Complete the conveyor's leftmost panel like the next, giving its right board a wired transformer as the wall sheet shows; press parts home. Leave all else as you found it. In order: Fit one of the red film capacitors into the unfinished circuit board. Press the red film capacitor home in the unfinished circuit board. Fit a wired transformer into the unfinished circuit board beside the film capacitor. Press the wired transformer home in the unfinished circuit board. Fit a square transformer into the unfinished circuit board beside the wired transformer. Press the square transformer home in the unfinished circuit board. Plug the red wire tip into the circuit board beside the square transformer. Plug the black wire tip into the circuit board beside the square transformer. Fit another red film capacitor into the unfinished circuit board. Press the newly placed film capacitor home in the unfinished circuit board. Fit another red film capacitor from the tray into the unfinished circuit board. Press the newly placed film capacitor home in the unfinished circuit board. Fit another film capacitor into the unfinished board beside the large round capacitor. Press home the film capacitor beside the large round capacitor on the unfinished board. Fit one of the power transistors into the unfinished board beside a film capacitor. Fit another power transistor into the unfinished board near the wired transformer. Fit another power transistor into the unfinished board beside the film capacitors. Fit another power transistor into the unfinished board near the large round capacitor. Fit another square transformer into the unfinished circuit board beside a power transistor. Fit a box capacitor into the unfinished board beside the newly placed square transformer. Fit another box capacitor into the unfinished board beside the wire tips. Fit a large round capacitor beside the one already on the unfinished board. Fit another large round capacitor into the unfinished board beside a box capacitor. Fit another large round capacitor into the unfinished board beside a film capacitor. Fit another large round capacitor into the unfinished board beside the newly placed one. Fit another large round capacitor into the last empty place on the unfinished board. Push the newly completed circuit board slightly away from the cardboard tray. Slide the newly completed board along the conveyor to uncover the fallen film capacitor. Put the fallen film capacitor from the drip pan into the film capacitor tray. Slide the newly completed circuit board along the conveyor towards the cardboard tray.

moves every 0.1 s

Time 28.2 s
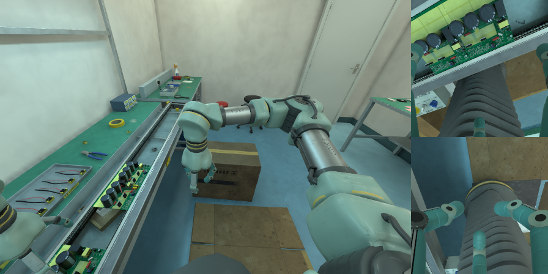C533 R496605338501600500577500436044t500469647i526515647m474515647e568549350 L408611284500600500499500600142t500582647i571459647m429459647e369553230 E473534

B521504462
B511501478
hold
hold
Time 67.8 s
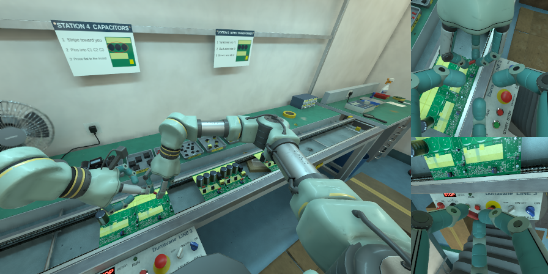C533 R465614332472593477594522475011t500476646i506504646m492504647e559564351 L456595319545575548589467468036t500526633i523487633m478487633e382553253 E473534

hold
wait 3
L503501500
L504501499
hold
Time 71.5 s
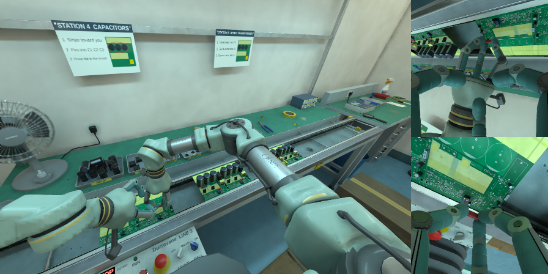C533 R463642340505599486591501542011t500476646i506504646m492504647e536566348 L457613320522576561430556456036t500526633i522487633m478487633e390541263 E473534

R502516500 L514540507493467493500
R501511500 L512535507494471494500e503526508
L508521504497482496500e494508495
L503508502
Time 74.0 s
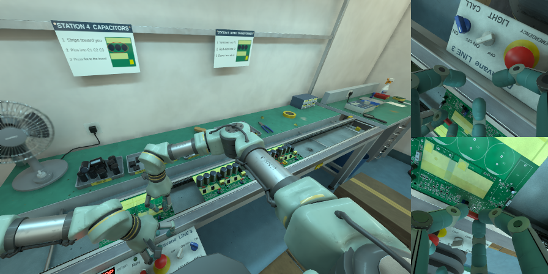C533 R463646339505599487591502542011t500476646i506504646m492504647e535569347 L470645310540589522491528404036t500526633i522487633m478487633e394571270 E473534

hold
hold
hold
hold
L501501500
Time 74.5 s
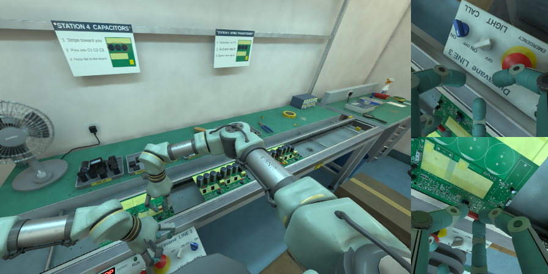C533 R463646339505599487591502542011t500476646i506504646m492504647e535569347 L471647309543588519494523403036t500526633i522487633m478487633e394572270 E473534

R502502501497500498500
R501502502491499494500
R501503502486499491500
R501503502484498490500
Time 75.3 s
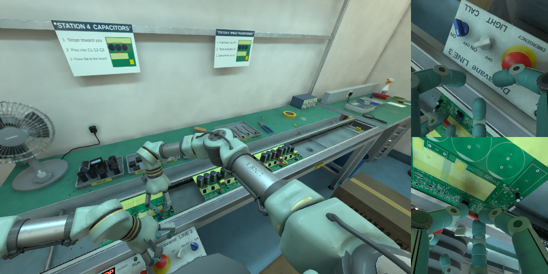C533 R463650340518593467590498544011t500476646i506504646m492504647e523572343 L471647309543589519494523403036t500526633i522487633m478487633e395572270 E473534

R503514499
R503510500
R502505500
R502504499m505496497
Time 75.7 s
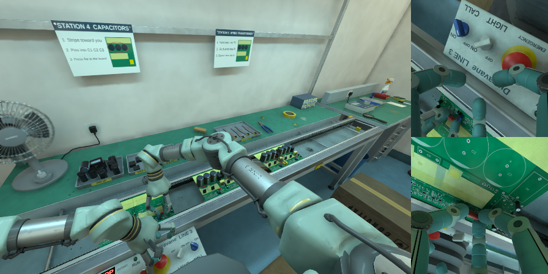C533 R463653340518593467590498544011t500476646i506504646m492504647e523575342 L470647309543589519494523403036t500526633i522487633m478487633e394572269 E473534

hold
hold
Ri494492495m507495496
Rt500511496i492491494m509494495
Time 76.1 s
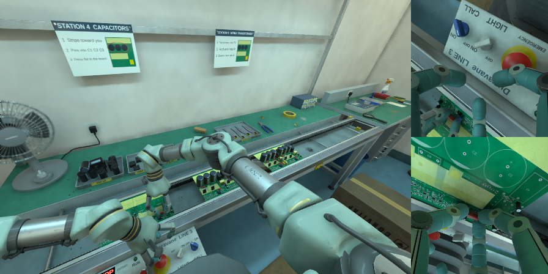C533 R463653340518593467590498544011t500476646i506503646m492504647e522575342 L470647309543589519494523403036t500526633i522487633m478487633e394572270 E473534

Ri491490493m510493494
hold
R503501499i492490493
R503499499501499500500
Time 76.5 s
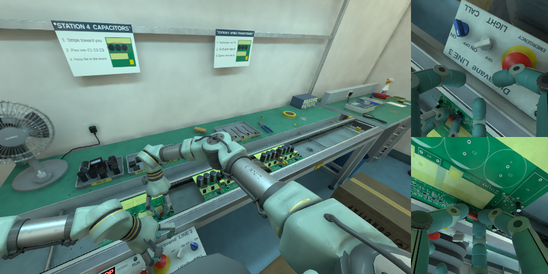C533 R463653340518593467590499544010t500476646i506503646m493504647e522575342 L470647309543589519494523403036t500526633i522487633m478487633e394572270 E473534

R502498500
R502499500t500508497i495493496m504496497
hold
R503502499
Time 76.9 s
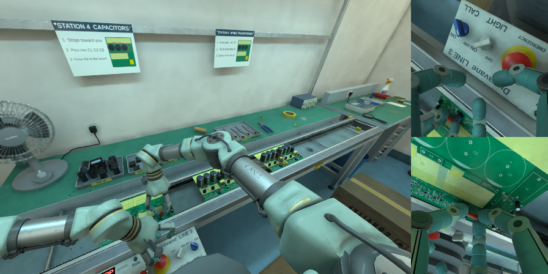C533 R463652340518593468590498544011t500475646i506503646m492504647e522574342 L470647309543589519494523403036t500526633i522487633m478487633e394572270 E473534

R503503499t500510497
R503504499
hold
hold
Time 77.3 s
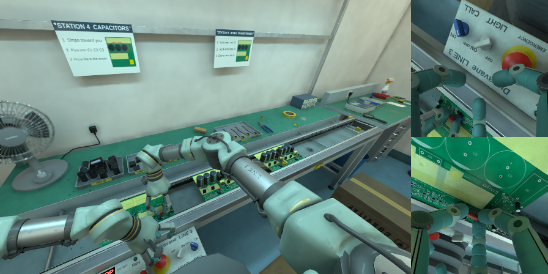C533 R463653340518593468590498544011t500476647i506503646m492504647e522574342 L470647309543589519494523403036t500526633i522487633m478487633e394572270 E473534

R503500499t500510496i493492495m508494495
R502499499500499500500t500508497i495493496m505495497
Rt500509496
Rm505496497
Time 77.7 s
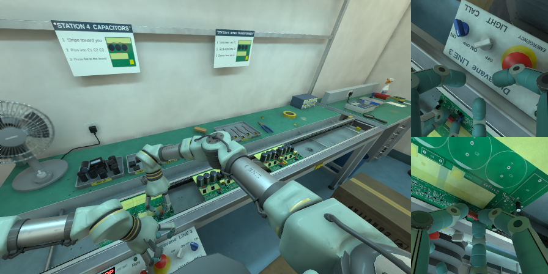C533 R462652340518593468589498545011t500475647i506503646m492504647e522574342 L470647309543589519494523403036t500526633i522487633m478487633e394572269 E473534

R503501500t500510496
R503502500
R503503499
R503504499
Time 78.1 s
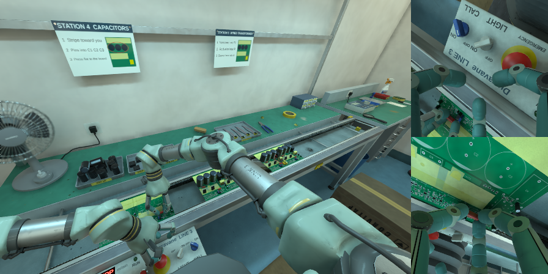C533 R462653340518593468589498545011t500476646i506503646m492504647e522574342 L470647309543589519494523403036t500526633i522487633m478487633e394572270 E473534

R503503499
hold
Ri494492495m507495496
Ri495493496m505495497
Ri494492495m507495495
Rt500511496i492491494m509493494
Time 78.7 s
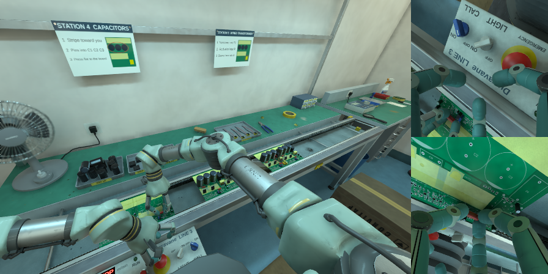C533 R462653340518593468589498545011t500476646i506503646m492504647e522574342 L470647309543589519494523403036t500526633i522487633m478487633e394572270 E473534

R503500499499500501500
R503498499
Rt500510496i494492495m506494496
R503500499t500509496i495493496m504496497
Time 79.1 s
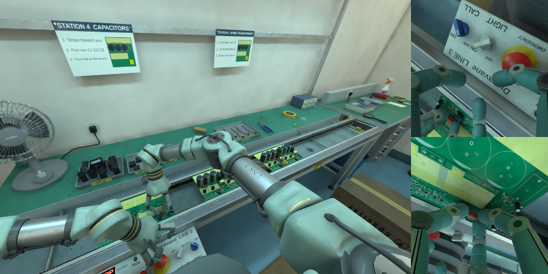C533 R463652340517593467589499545010t500475646i506503646m493504646e523574342 L470647309543589519494523403036t500526633i522487633m478487633e394572269 E473534

R503502499
R503503499
R502503499t500510496
R502503499
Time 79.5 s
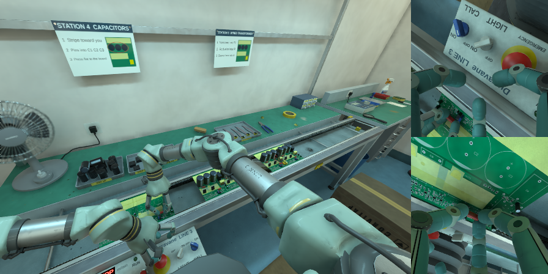C533 R463653340517593467589499545011t500476646i506503646m492504647e523574342 L470647309543589519494523403036t500526633i522487633m478487633e394572270 E473534

hold
R503502499
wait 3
R503500499500499500500
R503498499
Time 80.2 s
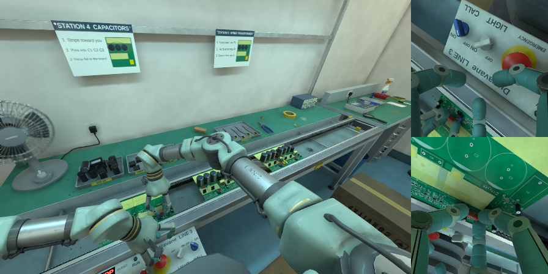C533 R462653340517593467589499545011t500476646i506503646m492504647e522575342 L470647309543589519494523403036t500526633i522487633m478487633e394572270 E473534

hold
R503500499
R503502499
R503503499
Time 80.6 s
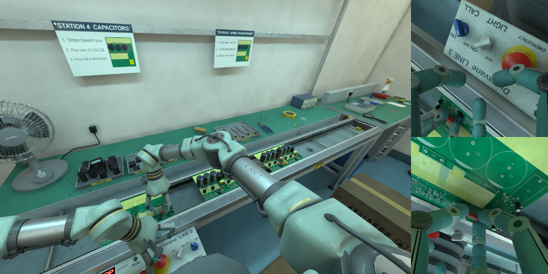C533 R463653340517593467589499546011t500476646i506503646m492504647e522574342 L470647309543589519494523403036t500526633i522487633m478487633e394572270 E473534

R503503499
R503503499
R503503499
hold
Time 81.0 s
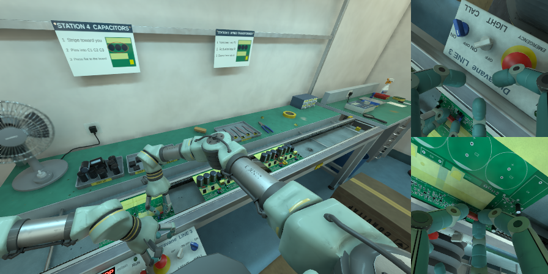C533 R463653340517593467589499546011t500476646i506503646m492504647e522575342 L470647309543589519494523403036t500526633i522487633m478487633e394572270 E473534

hold
R503500499t500511496m507494496
R503499499500500501500i494492495m508493495
Rt500510496i495493496m507494496
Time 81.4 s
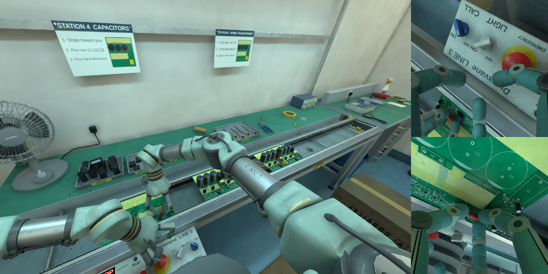C533 R463653340517593467589500546011t500476646i506503646m492504646e523574342 L470647309543589519494523403036t500526633i522487633m478487633e395572270 E473534

Rt500509497i496493496m505495497
hold
R502502499
R502503499t500510496
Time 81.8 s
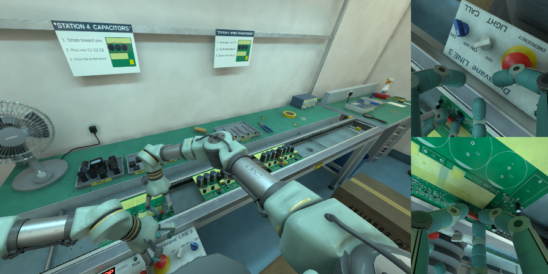C533 R462653340516593468589500546011t500475646i506503646m492504647e523574342 L470647309543589519494523403036t500526633i522487633m478487633e394572270 E473534

R503504499
hold
hold
hold
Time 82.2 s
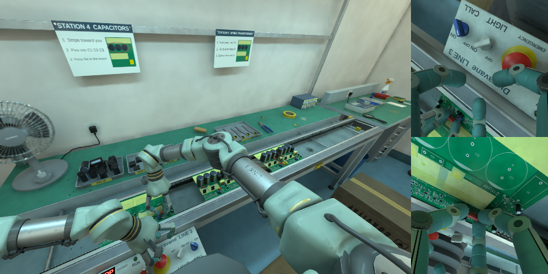C533 R463653340516593468589500546011t500476646i506503646m492504647e523575342 L470647309543589519494523403036t500526633i522487633m478487633e394572270 E473534

R503500499t500511496i494492495m508494495
R503499499t500512495i493491494m510493494
Rt500510496i494493496m508494495
Rt500509497i496494497m505495497
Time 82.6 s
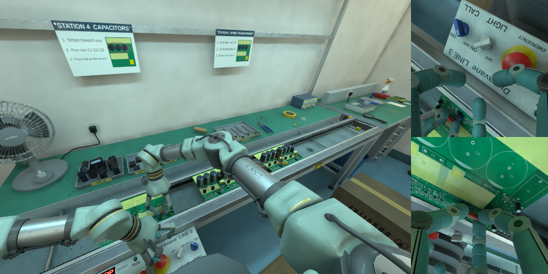C533 R463653340517593467589500546010t500476646i506503646m493504646e523574342 L470647309543589519494523403036t500526633i522487633m478487633e394572269 E473534

hold
R503502499
R503503499t500510496
R503504499
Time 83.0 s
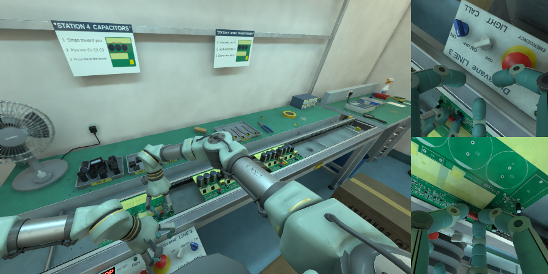C533 R463653340517593467589500546011t500476646i506503646m492504647e523574342 L470647309543589519494523403036t500526633i522487633m478487633e394572270 E473534

hold
hold
R503500499499500500500t500511496i494492496m507494496
R502499500t500512495i493492495m509493494
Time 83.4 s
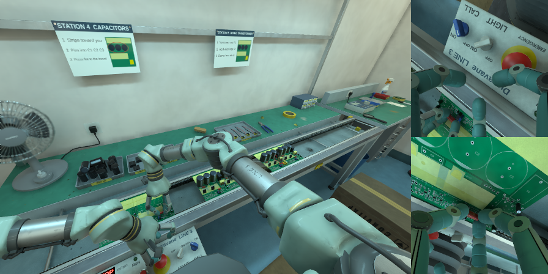C533 R463653340516593467589500546011t500476646i506503646m492504647e523575342 L470647309543589519494523403036t500526633i522487633m478487633e394572270 E473534

Rt500511496i494492495m507494495
Rt500508497i495494497m505495497
R503502499i495494496
Rt500509497
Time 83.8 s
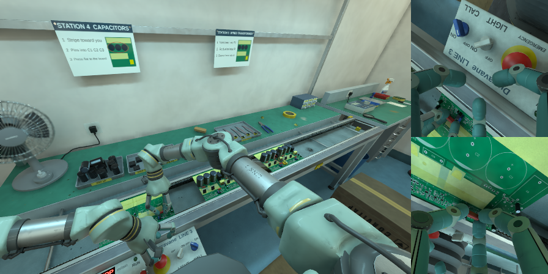C533 R462653340516593467589501546011t500476646i506504646m492504647e523574342 L470647309543589519494523403036t500526633i522487633m478487633e394572270 E473534

R503503499t500510496
R503503499
hold
hold
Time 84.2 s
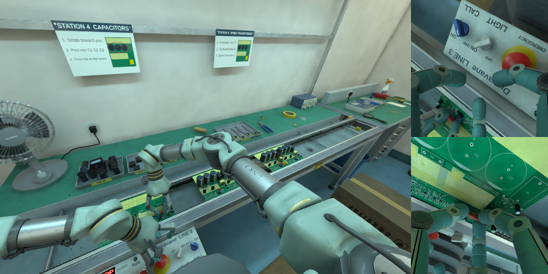C533 R462653340516593467589501546011t500476646i506504646m492504647e523575342 L470647309543589519494523403036t500526633i522487633m478487633e394572270 E473534

R503503498
hold
R503503499i496493497m507494496
R503503499t500511496i495492496m508493495
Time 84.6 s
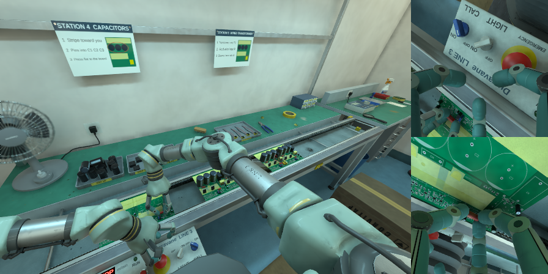C533 R462653340516593467589501546010t500476646i506504646m492504647e523575342 L470647309543589519494523403036t500526633i522487633m478487633e394572270 E473534

Ri494492495m510493493
Ri494491495m510492493
hold
hold
R503501499
